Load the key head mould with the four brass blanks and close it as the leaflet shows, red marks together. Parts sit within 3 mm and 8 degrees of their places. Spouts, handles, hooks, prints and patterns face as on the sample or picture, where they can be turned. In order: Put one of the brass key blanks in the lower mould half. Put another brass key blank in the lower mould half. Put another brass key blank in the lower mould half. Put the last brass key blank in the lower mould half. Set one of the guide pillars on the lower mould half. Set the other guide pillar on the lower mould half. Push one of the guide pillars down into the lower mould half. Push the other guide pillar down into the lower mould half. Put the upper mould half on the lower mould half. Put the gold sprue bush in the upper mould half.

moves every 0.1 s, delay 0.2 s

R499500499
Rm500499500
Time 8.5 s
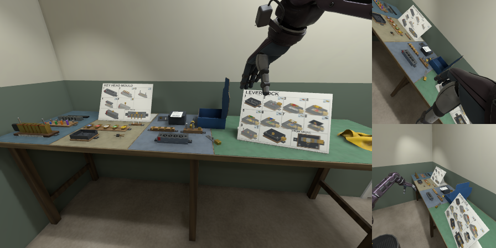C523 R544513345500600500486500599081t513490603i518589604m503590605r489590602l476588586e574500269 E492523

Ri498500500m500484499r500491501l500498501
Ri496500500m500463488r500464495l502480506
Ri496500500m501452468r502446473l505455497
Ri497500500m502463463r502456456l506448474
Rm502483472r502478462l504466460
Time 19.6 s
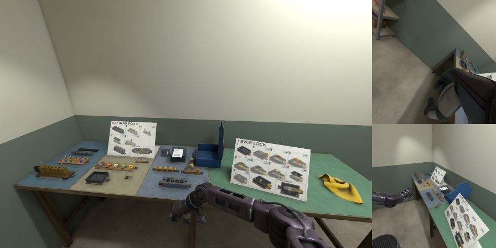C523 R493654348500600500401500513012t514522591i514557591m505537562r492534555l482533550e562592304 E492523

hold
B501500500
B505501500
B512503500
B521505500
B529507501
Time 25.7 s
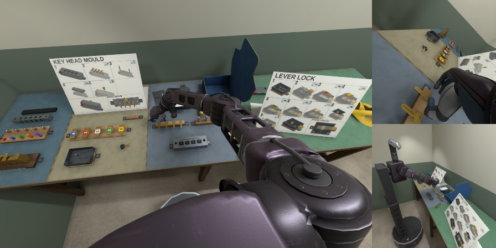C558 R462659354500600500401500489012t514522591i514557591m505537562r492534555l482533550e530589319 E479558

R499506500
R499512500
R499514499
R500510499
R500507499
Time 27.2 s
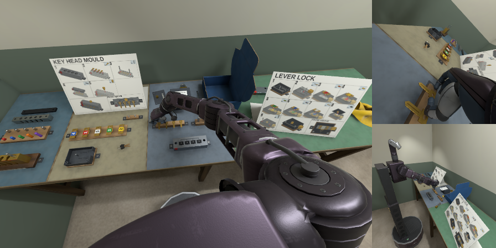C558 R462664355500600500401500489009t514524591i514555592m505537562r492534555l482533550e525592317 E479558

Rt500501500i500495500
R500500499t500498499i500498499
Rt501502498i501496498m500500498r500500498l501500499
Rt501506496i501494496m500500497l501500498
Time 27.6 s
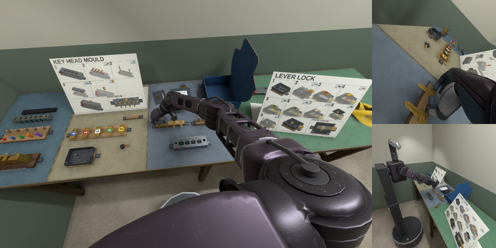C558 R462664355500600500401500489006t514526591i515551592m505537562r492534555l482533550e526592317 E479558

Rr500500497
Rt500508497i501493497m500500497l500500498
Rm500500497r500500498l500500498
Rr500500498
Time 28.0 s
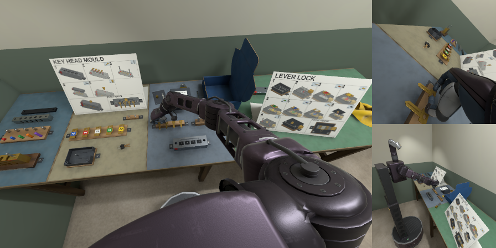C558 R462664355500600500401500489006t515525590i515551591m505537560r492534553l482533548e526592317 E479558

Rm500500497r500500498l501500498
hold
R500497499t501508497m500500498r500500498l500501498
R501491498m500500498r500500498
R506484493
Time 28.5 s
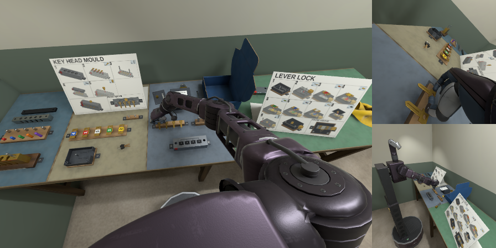C558 R462664355500600500401500489006t515525590i515551591m505537556r492533551l483533546e526592317 E479558

R516480484m500501498r500501498l500501498e541488509
R526482473
R534488465
R537495460
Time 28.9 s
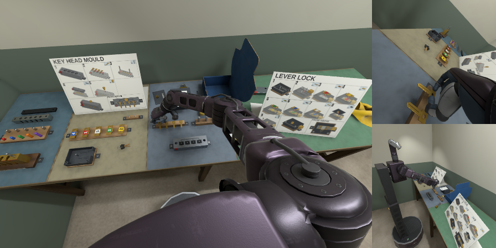C558 R464660352500600500401500489006t515526591i515551592m505537554r492533549l482534544e534590319 E479558

R538500459r500501500
R538503459
R537503461e543492487
R533503465
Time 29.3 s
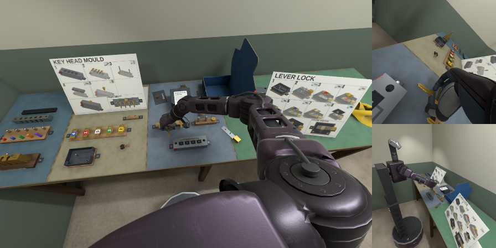C558 R478657339500600501401500489006t515526591i515551592m505538553r492534547l482535543e555586317 E479558

R526502472r499501499
R516501482
R507500492
R501500497
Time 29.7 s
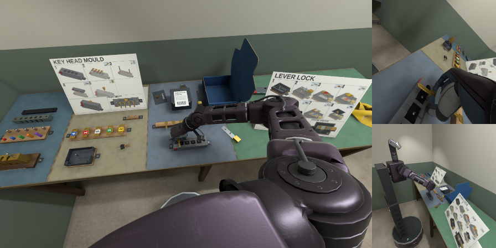C558 R491658326500600500401500489006t515526591i515551592m505538553r492535547l482535543e569584313 E479558

hold
hold
hold
R499501500500502500500
R499502500500503500500
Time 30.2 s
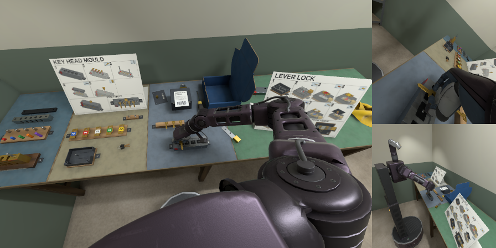C558 R493658324500600500401500489006t515526591i515551592m505538553r491536547l482535543e572584311 E479558

R500503499500503500500
R500504499500502500500
R499505500
R499505500
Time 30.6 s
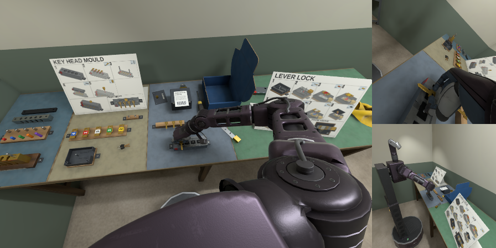C558 R493659324500600500400500492006t515526591i515551592m505538553r491536547l482535543e572584311 E479558

hold
hold
hold
hold
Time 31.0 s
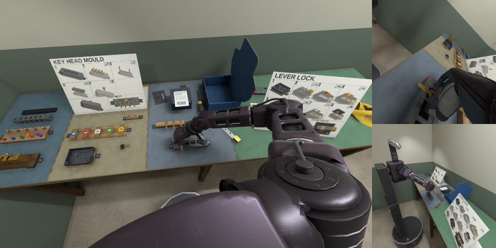C558 R493661324500600500400500493006t515526591i515551592m505538553r491536547l482535543e571585311 E479558

R499500499
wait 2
Rt500504498i501496498
Rt500500499i500499500
Rt500498500i500502500
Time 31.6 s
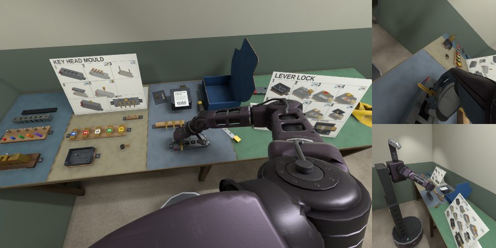C558 R493661324500600500400500493006t515526591i515551592m505538553r491536547l482535543e571585311 E479558

Rt500495500i500505500
hold
Rt500498500i499504500m500500501r500500501l500500501
Ri499503500
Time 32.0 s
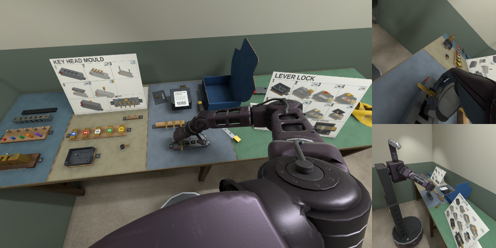C558 R493661324500600500400500493011t515523590i515554592m505538553r491536547l482535543e571585311 E479558

hold
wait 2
R498495501
R496487504
R489485515m500499503r500500501l500500501
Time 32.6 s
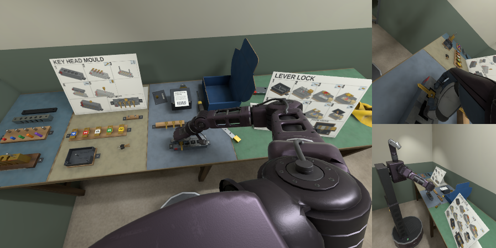C558 R493661324500600500400500493014t515522590i514557591m505538554r491536548l481535543e571585311 E479558

R479491529500499499500m500500505l501498504
R471499541m500500505r500498505l500499503
R467503547500498500500m500500505
R468504547m500499504r500500503l501499503
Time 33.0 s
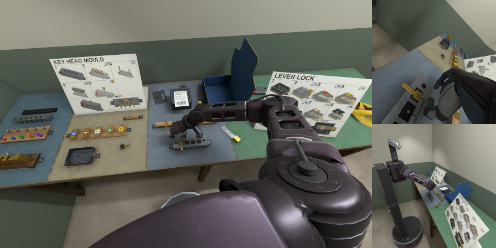C558 R487657332500600500400500492013t515522590i514557592m505537557r491536549l482534546e567584314 E479558

R470503544501498500500r500501503
R474503538r500500502
R479502530r500500502l500500501
R487501518501500500500l500500501
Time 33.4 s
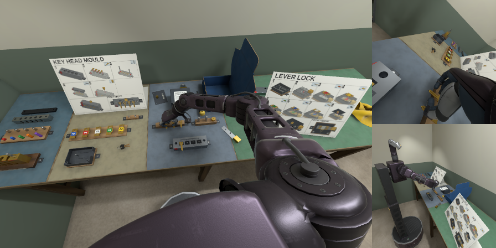C558 R476658349500600499401500489013t515522590i514557592m505536562r491535554l482533549e550588318 E479558

R494500508r500500501
R499500501
hold
hold
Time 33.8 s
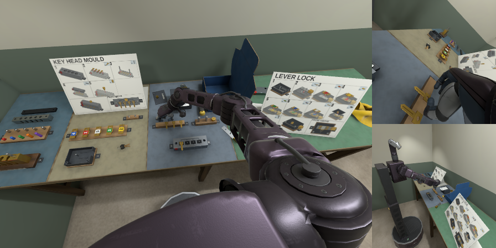C558 R472659356500600500401500489013t515522590i514557592m505536562r491534555l482533550e539589319 E479558

hold
R500508499
R500515500
R500516499
R499510499
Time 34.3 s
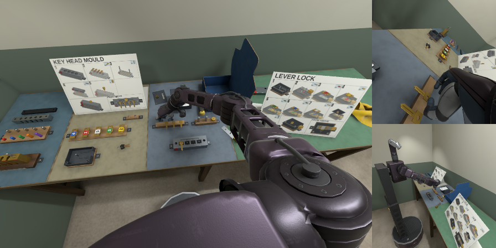C558 R472660356500600500401500489013t515522590i514557592m505536562r491534555l482533550e538589319 E479558

hold
R499502499
hold
Rt500505500i501495500
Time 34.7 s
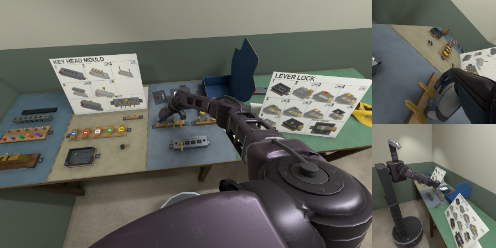C558 R472664356500600500401500489013t515522590i514557591m505536562r491534555l482533550e535592317 E479558

R500500499
hold
Ri500496501
Rt500501500i500496501
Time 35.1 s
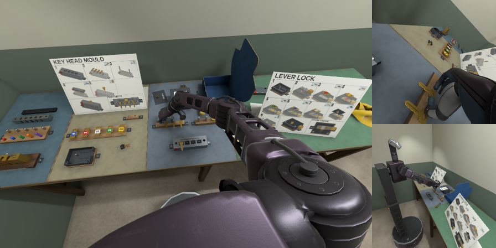C558 R472664356500600500401500489008t515525590i515554591m505536562r491534555l482533550e535592317 E479558

Rt500497500i499500500
Rt500501499i500498499r500500499
Rt500504497i501496497m500500498r500500497l500500498
Rt500508497i501492497m500500497l501500498
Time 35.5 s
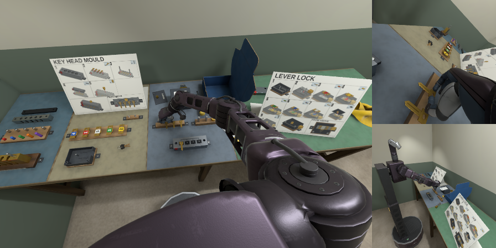C558 R472664356500600500401500489007t515525591i515551591m505536562r491534555l482533550e535592318 E479558

Ri501493497
Rm500500497r500500498l501501498
Rt501508497m500500497r500500498
Rr500500498l500500498
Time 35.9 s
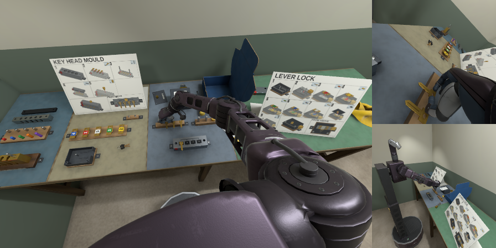C558 R472664356500600500401500489006t514525590i515551591m506536559r492534553l483533548e535592317 E479558

Ri501493497m500500497r500500498l500500498
hold
R500499499m500500498r500500498l500500498
R500494498
R502488496m500501498r500501498l500501498e513492505
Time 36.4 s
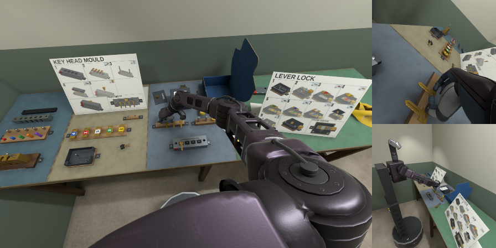C558 R472664356500600500401500489006t515525590i515551591m506536555r492534550l482533545e535592317 E479558

R509482489e529488506
R518481479e543486504
R527484468e552487499
R533491462
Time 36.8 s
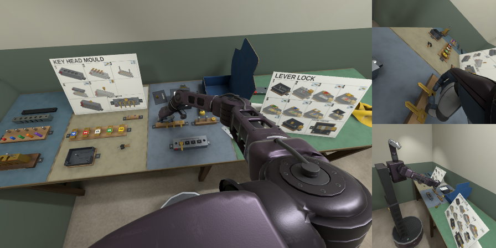C558 R473661355500600500401500489006t515526591i515551591m506537553r492535548l482534543e540589319 E479558

R536497458r500501499l500501500
R536501458
R534502459
R532504461499499500500
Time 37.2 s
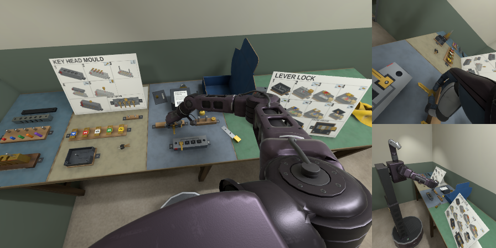C558 R485657342500600501401500489006t515526591i515551591m506537553r492535548l482535543e559585317 E479558

R526503468
R519502477
R510500488
hold
